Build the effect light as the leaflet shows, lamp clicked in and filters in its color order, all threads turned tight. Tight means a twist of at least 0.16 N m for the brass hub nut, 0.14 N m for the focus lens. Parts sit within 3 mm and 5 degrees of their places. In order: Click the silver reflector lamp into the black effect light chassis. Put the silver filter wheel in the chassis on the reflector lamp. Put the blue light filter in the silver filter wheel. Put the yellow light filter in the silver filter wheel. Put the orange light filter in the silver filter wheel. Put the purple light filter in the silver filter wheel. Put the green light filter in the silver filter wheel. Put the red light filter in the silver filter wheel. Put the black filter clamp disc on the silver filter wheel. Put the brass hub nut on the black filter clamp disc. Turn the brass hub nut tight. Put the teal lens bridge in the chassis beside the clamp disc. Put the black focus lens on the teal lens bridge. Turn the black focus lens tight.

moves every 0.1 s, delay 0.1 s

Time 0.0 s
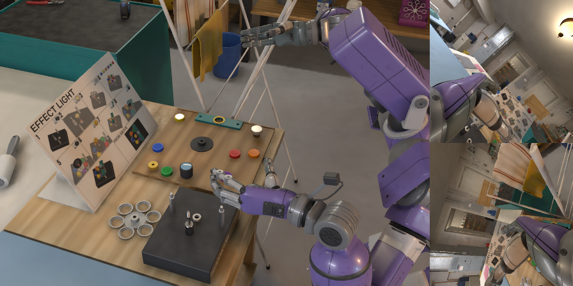C540 R527643527411494454456541580096t515488623i521606624m504606625r487607622e595674589 L514664422466508594594504534096t515512623i521394624m504394625r487393622e573735377

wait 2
Ri501500500r500489501
Ri502500500m501500500r500458494
Rm502500500r502436467
Rm502500500r503448447
Ri501500500r502477457
Rr501496478
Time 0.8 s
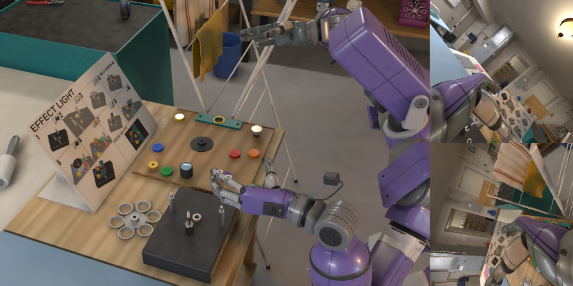C540 R527643527411494454456541580096t515488623i523606624m506606625r489543592e595674589 L514664422466508594594504534096t515512623i521394624m504394625r487393622e573735377

Rr500499493
Ri500498501r500500495
Rt500506501i500491501m500494500r500501496
R500498500t500511501i500486501m500488500
Rt500511501i500488500m500488500
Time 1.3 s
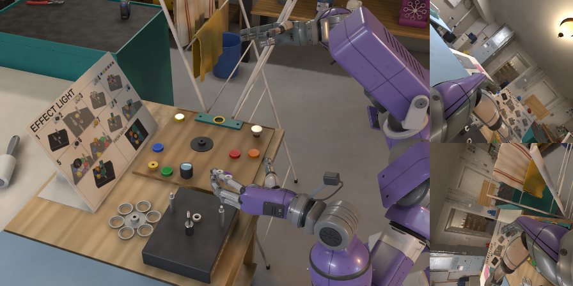C540 R527643527411494454456541580096t515489623i524602625m506605625r490540567e595674589 L514664422466508594594504534096t515512623i521394624m504394625r487393622e573735377

Rt500513500i500490499m500488500
Rt500513500i500489500m500488500
Rt500513500i500490500m500488500
Rt500506500i500494500m500494500
Rt500504500i500497500m500495500
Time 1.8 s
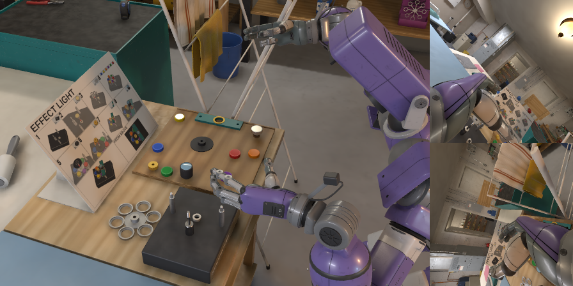C540 R527642527411494454456541580060t515509624i524582625m506585625r490540566e595674589 L514664422466508594594504534096t515512623i521394624m504394625r487393622e573735377

Rt500505500i500497500 B501503499
Rt500499500i500499500m500499500 B501507497
Rt500503500i500498500m500498500 B502512495
Rt500501500i500501500 B503516494
Rt500501500 B504520492
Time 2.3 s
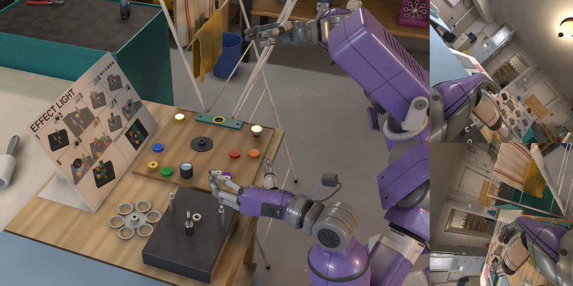C540 R527643526411494455457541580051t515513624i523579625m506581625r490540566e595674587 L513664421466508594594504534096t515512623i521394624m504394625r487393622e572735375

B505523491
B506528489
B507531488
B507533487
B508535486
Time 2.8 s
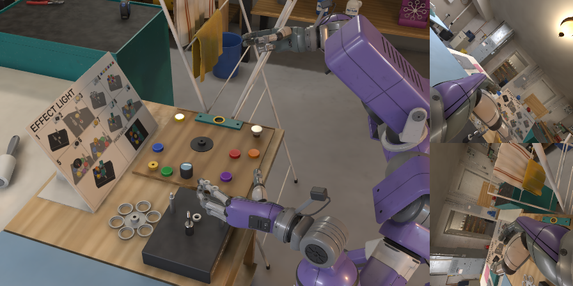C540 R525643518409494458459541581050t515514624i523579625m506579625r490540566e595674576 L507664413470508595595504530096t515512623i521394624m504394625r487393622e564735365

B508537485
B508539484
B508540484
B509540485
B509540485
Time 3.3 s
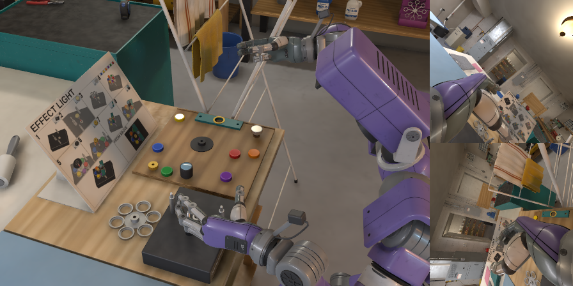C540 R521642505407494463464541584050t515514624i523579625m506579625r490540566e594674560 L497664402475508596597504525096t515512623i521394624m504394625r487393622e552735351

B509540484
B508539484
B508537485
B507535486
B507532487
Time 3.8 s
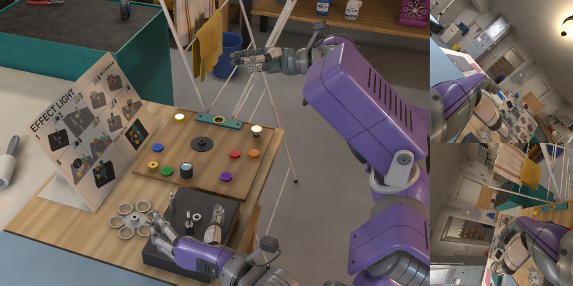C540 R515642493405494468468541585050t515514624i523579625m506579625r490540566e592674544 L487664391480508598598504520096t515512623i521394624m504394625r487393622e538735337

B506529489
B506526490
B505522491
B504518493
B503515494
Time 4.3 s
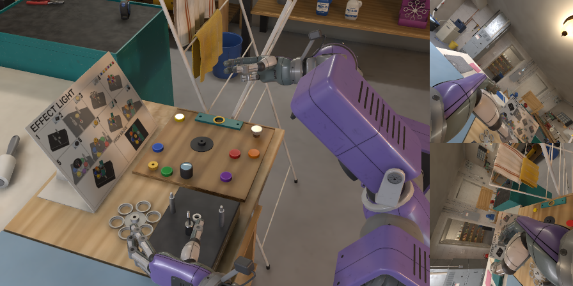C540 R511642484404494472472541587050t515514624i523579625m506579625r490540566e589674532 L478664383484508598599503516096t515512623i521394624m504394625r487393622e528735328

B502510496
B501505498
hold
hold
hold
